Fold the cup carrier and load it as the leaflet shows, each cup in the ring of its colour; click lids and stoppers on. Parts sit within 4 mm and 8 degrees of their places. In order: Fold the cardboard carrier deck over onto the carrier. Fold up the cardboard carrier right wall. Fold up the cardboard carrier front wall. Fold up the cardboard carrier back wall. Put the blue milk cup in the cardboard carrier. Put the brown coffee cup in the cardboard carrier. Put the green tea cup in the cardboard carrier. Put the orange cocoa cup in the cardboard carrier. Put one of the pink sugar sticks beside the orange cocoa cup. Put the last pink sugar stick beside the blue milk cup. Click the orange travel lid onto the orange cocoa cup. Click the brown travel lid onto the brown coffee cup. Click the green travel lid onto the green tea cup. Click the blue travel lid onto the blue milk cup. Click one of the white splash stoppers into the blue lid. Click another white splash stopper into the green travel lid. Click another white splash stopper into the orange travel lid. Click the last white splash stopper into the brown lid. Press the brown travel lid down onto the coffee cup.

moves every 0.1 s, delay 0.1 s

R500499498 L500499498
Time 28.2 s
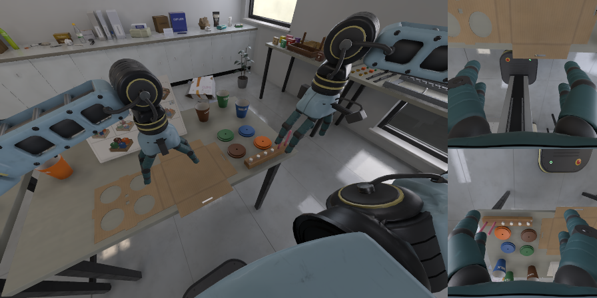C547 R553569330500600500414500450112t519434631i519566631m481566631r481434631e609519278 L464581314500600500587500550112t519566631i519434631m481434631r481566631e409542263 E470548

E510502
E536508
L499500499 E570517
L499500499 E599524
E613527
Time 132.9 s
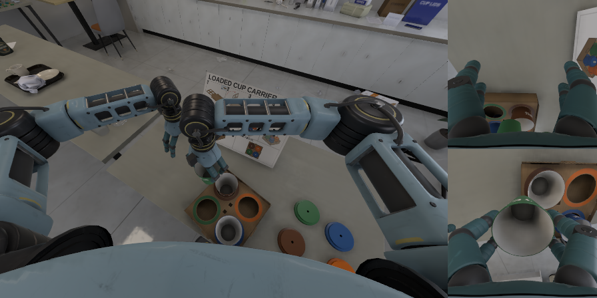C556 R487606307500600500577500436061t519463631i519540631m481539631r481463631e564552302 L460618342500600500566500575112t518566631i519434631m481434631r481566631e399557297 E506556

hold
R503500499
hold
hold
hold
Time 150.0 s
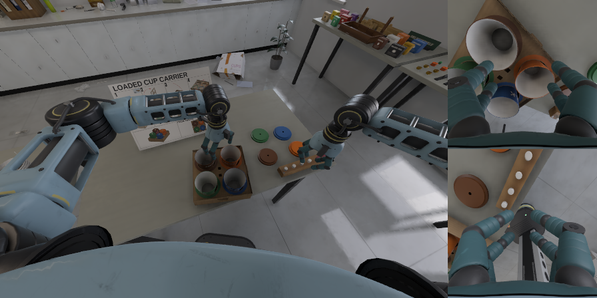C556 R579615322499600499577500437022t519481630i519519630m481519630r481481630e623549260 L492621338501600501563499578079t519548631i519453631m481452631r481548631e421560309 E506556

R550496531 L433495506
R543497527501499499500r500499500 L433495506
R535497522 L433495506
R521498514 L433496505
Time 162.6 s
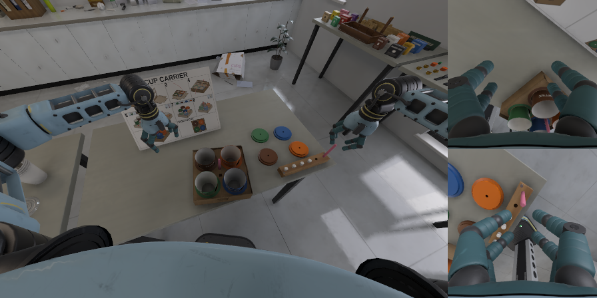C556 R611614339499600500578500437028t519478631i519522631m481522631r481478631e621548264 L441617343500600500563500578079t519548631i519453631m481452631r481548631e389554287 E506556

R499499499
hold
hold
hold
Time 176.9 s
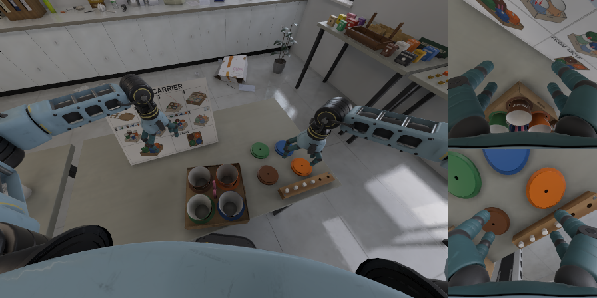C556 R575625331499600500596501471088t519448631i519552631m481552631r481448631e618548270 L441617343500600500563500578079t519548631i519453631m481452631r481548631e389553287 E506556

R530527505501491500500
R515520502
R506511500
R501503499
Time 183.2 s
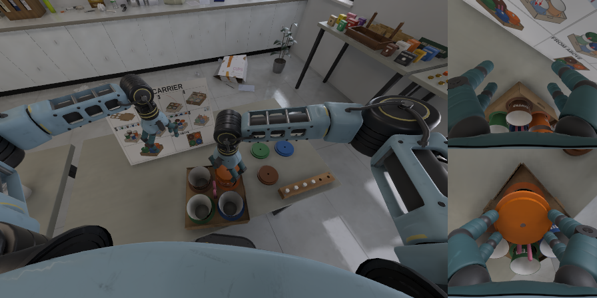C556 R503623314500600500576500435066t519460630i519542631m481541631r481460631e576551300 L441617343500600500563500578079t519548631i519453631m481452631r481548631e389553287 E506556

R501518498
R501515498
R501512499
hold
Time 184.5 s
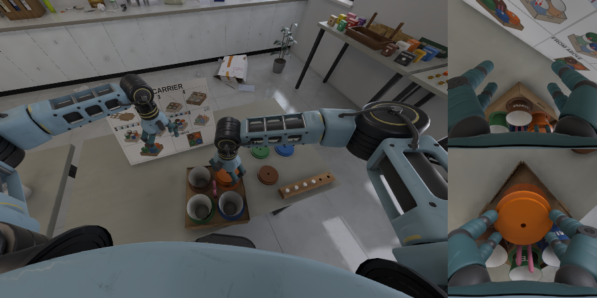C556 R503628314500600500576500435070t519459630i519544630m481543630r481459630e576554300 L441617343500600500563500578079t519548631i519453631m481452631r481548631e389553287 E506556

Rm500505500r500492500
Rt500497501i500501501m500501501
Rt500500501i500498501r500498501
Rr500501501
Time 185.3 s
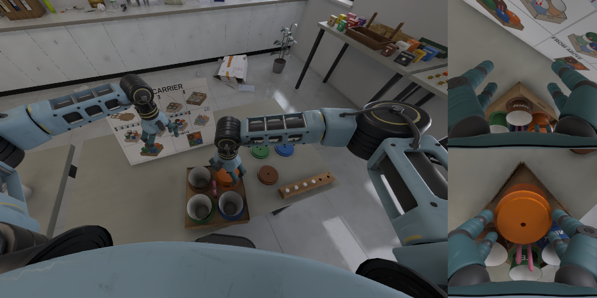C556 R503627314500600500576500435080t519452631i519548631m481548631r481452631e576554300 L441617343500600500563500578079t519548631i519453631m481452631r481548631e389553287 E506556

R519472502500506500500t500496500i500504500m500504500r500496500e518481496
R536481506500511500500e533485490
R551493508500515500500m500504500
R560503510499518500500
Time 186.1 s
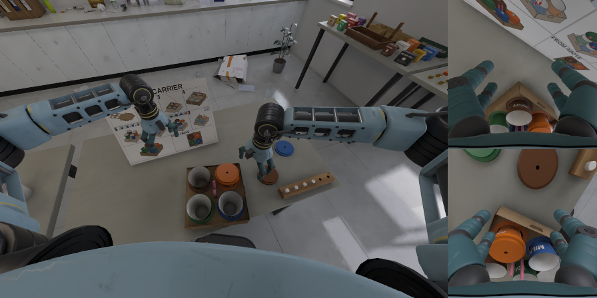C556 R530622320499600500554500416087t519448631i519551631m481552631r481449632e597548291 L441617343500600500563500578079t519548631i519453631m481452631r481548631e389553287 E506556

R553526508500517499500
R539528506500514499500
R525529503500511499500
R512521501
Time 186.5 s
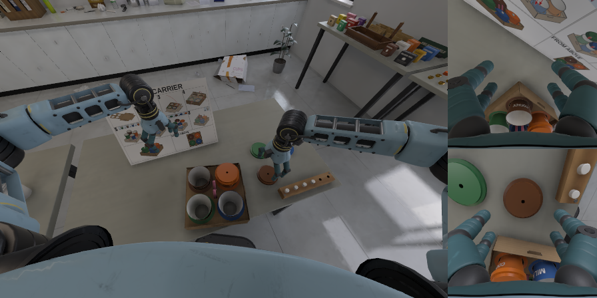C556 R546630323500600500538500407087t519448631i519551631m481552631r481449632e607551283 L441617343500600500563500578079t519548631i519453631m481452631r481548631e389553287 E506556

hold
R501503500
R500500499501500500500
hold
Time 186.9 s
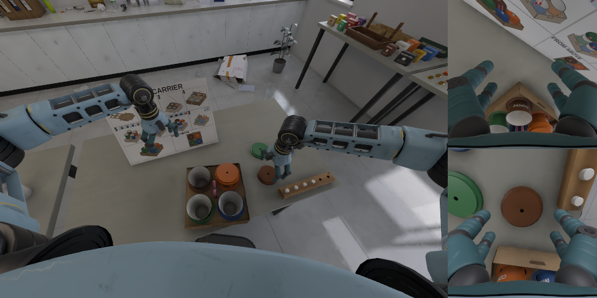C556 R548635323500600500534499406087t519448631i519551631m481552631r481449632e608554282 L441617343500600500563500578079t519548631i519453631m481452631r481548631e389553287 E506556

hold
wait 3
R499500499
hold
hold
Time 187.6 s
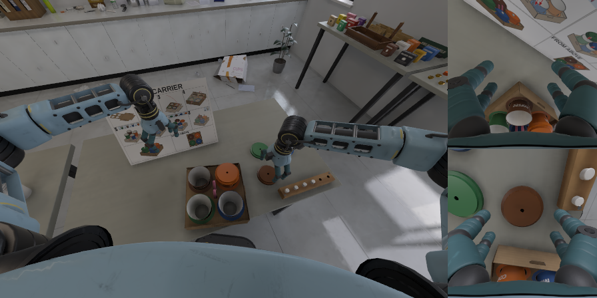C556 R548635323500600500534500406087t519448631i519551631m481552631r481449632e608554282 L441617343500600500563500578079t519548631i519453631m481452631r481548631e389553287 E506556

hold
R500511499
R500522499
R500532499
R501533499e492512505
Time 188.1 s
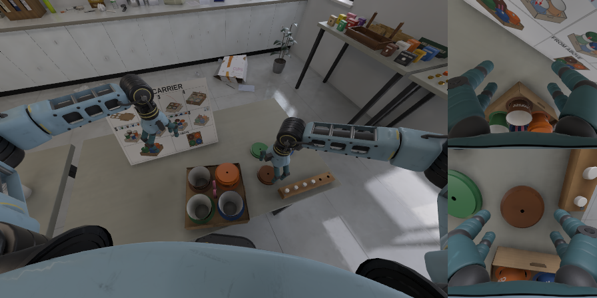C556 R548638323500600500534500406087t519448631i519551631m481552631r481449632e607555283 L441617343500600500563500578079t519548631i519453631m481452631r481548631e389553288 E506556

R500530499
R501524499
R500516498
hold
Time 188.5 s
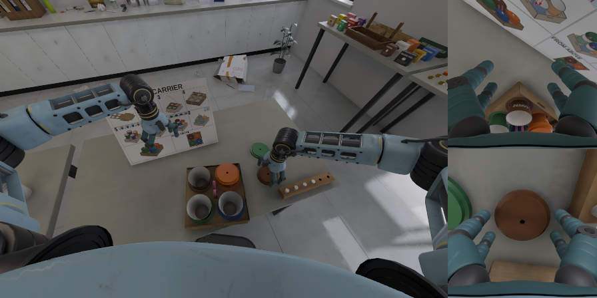C556 R548648323500600500534500406087t519448631i519551631m481552631r481449632e605559284 L441617343500600500563500578079t519548631i519453631m481452631r481548631e389554287 E506556

hold
Rt500505500i500495500m500495500r500505500
Rt500511500i500489500m500489500r500511500
Rt500511500i500489500m500489500
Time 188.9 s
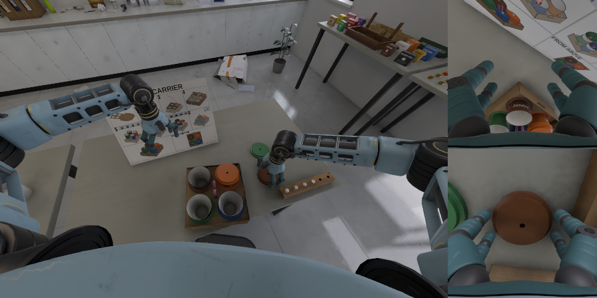C556 R548650323500600500534500406086t519449631i519551631m481551631r481449632e604560284 L441617343500600500563500578079t519548631i519453631m481452631r481548631e389554287 E506556

Rt500506500i500496500m500489500r500511500
Rt500501500m500498500r500501500
Rt500506500i500491500m500492500r500508500
Rt500508500i500487500m500489500r500510500
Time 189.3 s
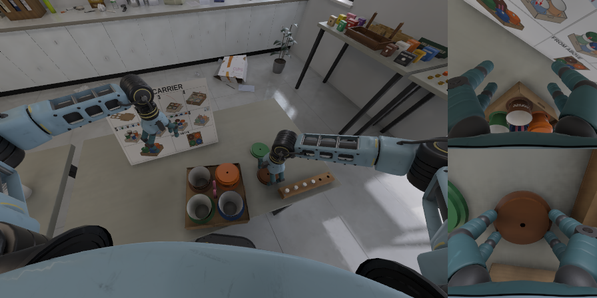C556 R548650323500600500534500406071t519457631i519544631m481543631r481458631e604560284 L441617343500600500563500578079t519548631i519453631m481452631r481548631e389554288 E506556

Rt500509499i500486499m500487499r500512499
Rm500487499r500512499
hold
Rt500508500
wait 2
R501491499
R500481499
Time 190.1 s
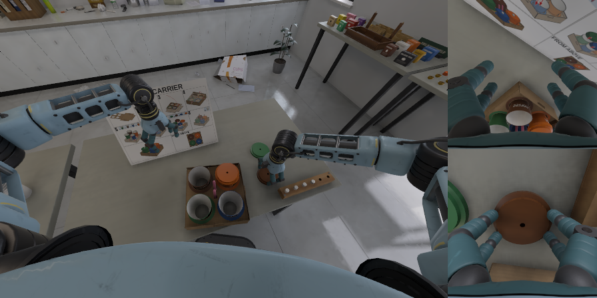C556 R548650323500600500534500406066t519459631i519542631m481541631r481460631e604560284 L441617344500600500563500578079t519548631i519453631m481452631r481548631e389554288 E506556

R494467499500501500500
R486459497500502500500
R474453495500504500500
R463450493500505500500
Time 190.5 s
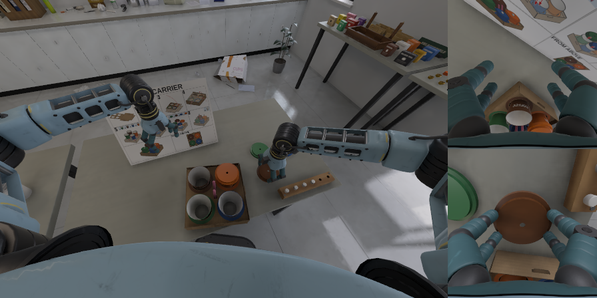C556 R545639322500600500533500406066t519459631i519542631m481541631r481460631e605557284 L441617343500600500563500578079t519548631i519453631m481452631r481548631e389554287 E506556

R455450492500505500500
R451451491499505500500e473481522
R449453491499505500500
R447455490499506500500
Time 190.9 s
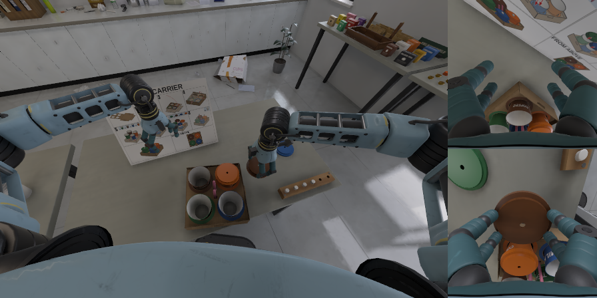C556 R531623320500600501527500404066t519459631i519542631m481541631r481460631e600551289 L441617343500600500563500578079t519548631i519453631m481452631r481548631e389554287 E506556

R445459490500506500500
R442463489500506501500
R439470489500505501500
R436477488500505501500
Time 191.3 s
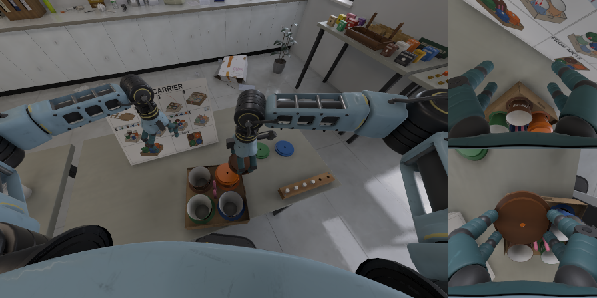C556 R512610317501600500520500402066t519459631i519542631m481541631r481460631e587545296 L441617343500600500563500578079t519548631i519453631m481452631r481548631e389554287 E506556

R434486488500505501500
R433494488500506501500
R434502488500506501500
R438508488501505501500
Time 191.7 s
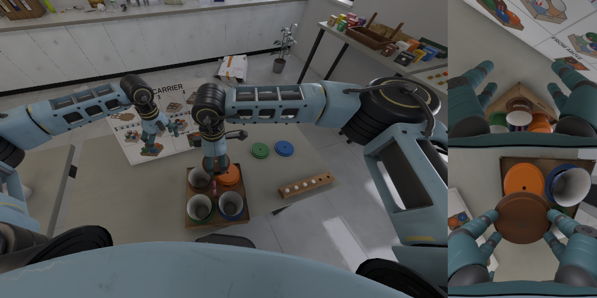C556 R490605313501600500514499401066t519459631i519542631m481541631r481460631e568544301 L441617343500600500563500578079t519548631i519453631m481452631r481548631e389554287 E506556

R450514490501504501500
R464518493501503501500
R481515496
R493509498
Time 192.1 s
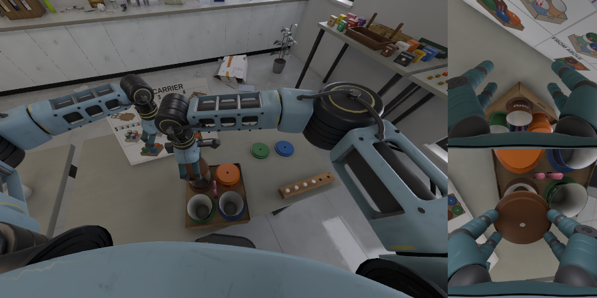C556 R474609310501600500509500400066t519459631i519542631m481541631r481460631e551546301 L441617343500600500563500578079t519548631i519453631m481452631r481548631e390554288 E506556

R499503499501501501500
hold
hold
R501500499500500500500
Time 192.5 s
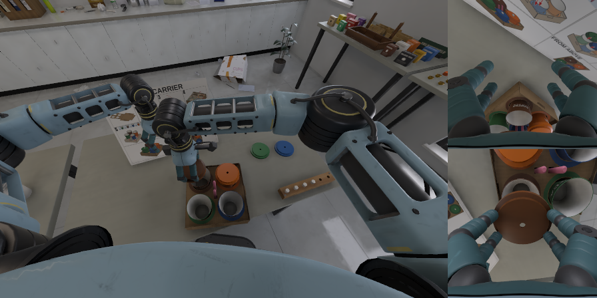C556 R473611310500600500508500400066t519459631i519542631m481541631r481460631e548547301 L441617343500600500563500578079t519548631i519453631m481452631r481548631e389554288 E506556

R505505500
R512514503
R515524504
R513532503
R507534500
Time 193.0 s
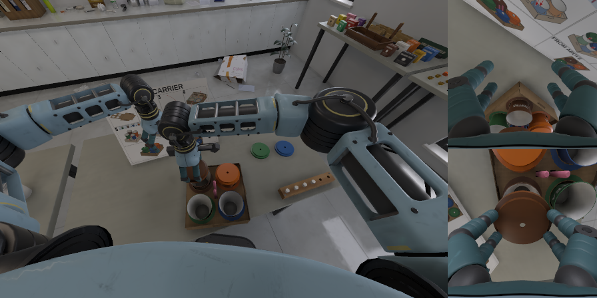C556 R475615311500600500508500400066t519459631i519542631m481541631r481460631e551549301 L441617343500600500563500578079t519548631i519453631m481452631r481548631e390554288 E506556

R503531499
R501525498
R501520499
R501516499
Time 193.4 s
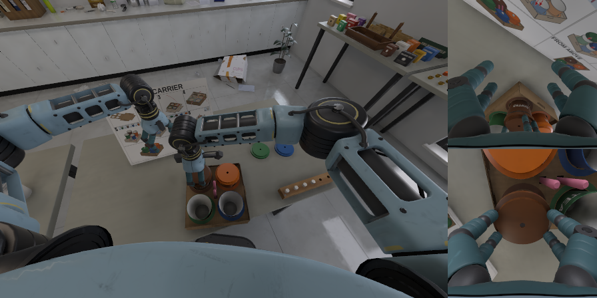C556 R477625312500600500508500400066t519459631i519542631m481541631r481460631e551554301 L441617343500600500563500578079t519548631i519453631m481452631r481548631e389554287 E506556

R501513499
R501511499
R501511499
hold
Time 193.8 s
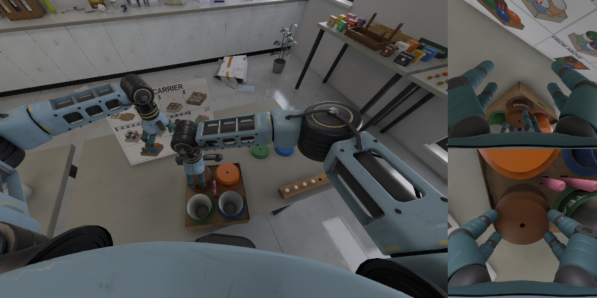C556 R476628312500600500508500400066t519459631i519541631m481541631r481459631e550555302 L441617344500600500563500578079t519548631i519453631m481452631r481548631e389554288 E506556

hold
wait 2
R501503499
R501497499
R501497499
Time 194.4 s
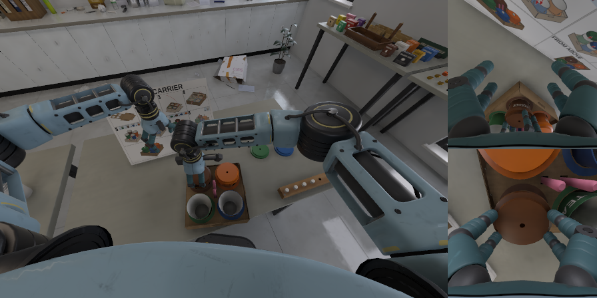C556 R476628312500600500509500400067t519459631i519541631m481541631r481459631e550555302 L441617344500600500563500578079t519548631i519453631m481452631r481548631e389554288 E506556

R501497498
R501498497
R501499497t500506500i500490500m500491500r500508500
R501500498t500502500i500497500m500497500r500503500
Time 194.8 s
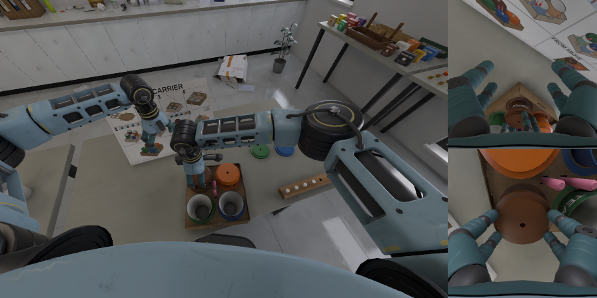C556 R477628311500600500508500400066t519459631i519542631m481541631r481460631e551555301 L441617343500600500563500578079t519548631i519453631m481452631r481548631e390553287 E506556

R501501499t500499500i500501500m500501500r500499500
Rt500497500i500503500m500503500r500497500
Rt500495500i500505500m500505500r500495500
Rt500493500i500506500m500506500r500493500
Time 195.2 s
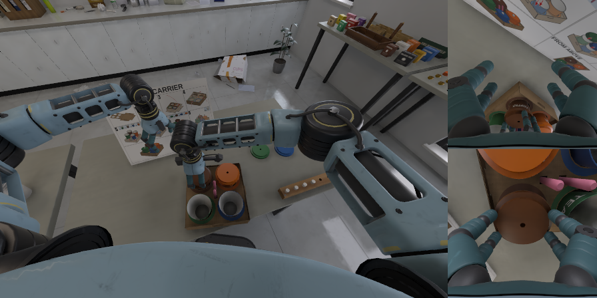C556 R477628311500600500508500400070t519458631i519543631m481543631r481458631e550555301 L441617343500600500563500578079t519548631i519453631m481452631r481548631e389554287 E506556

Rt500496500r500495500
Ri500501500m500502500
R501498499t499500500
R501490499
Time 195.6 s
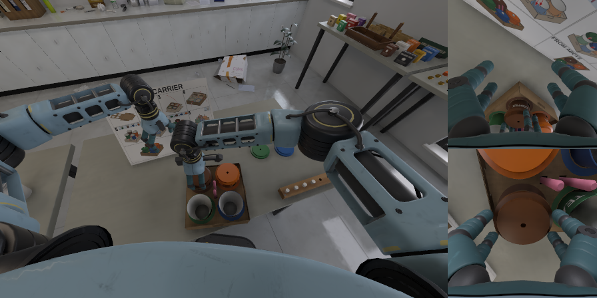C556 R477628311500600500508500400080t519452631i519548631m481548631r481453631e550555301 L441617343500600500563500578079t519548631i519453631m481452631r481548631e389554287 E506556

R502480500
R510473505500499500500
R521472512500498500500t500496500i500504500m500504500r500495500
R538480523500496500500
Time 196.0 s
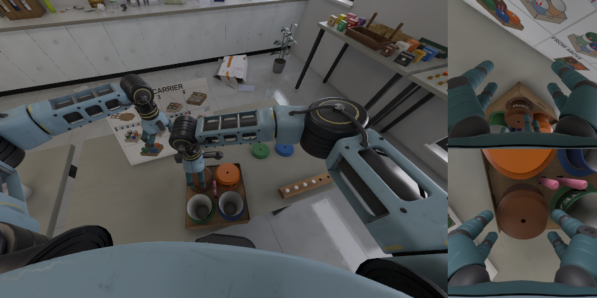C556 R477623312500600500509500400080t518452631i519548631m481548631r481452631e552553301 L441617343500600500563500578079t519548631i519453631m481452631r481548631e390554287 E506556

R551489531500494500500m500504500r500496500
R559498536500494500500
R562503538500493500500
R562507539500494500500
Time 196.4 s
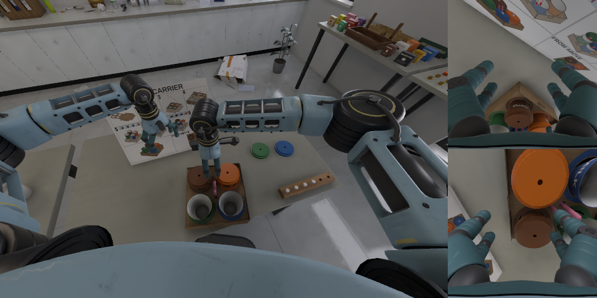C556 R491618321500600500514500401087t518449631i519551631m481552631r481448631e565549302 L441617343500600500563500578079t519548631i519453631m481452631r481548631e389554287 E506556

R562508539500494500500
R562510539500494499500
R562512538500493499500
R562514538501493499500
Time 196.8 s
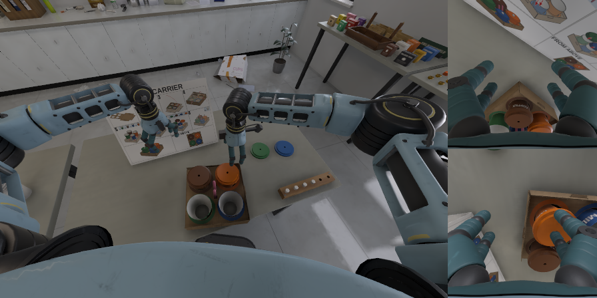C556 R511621334499600500521500402087t518448631i519551631m481552631r481448631e578550299 L441617343500600500563500578079t519548631i519453631m481452631r481548631e389553287 E506556

R561515537501494500500
R560517537501494500500
R556519534501494500500
R544524526501495499500
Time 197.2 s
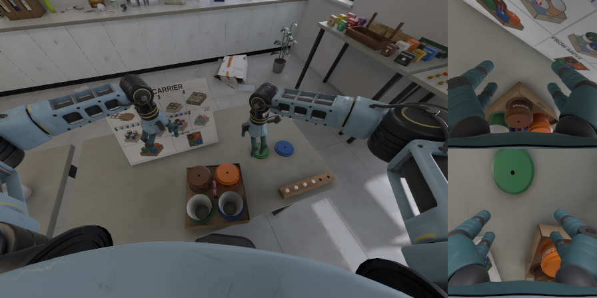C556 R531626347499600500529500404087t518448631i519551631m481552631r481448631e586553296 L441617343500600500563500578079t519548631i519453631m481452631r481548631e389553287 E506556

R530526518501496499500
R515521509
R506511503
hold
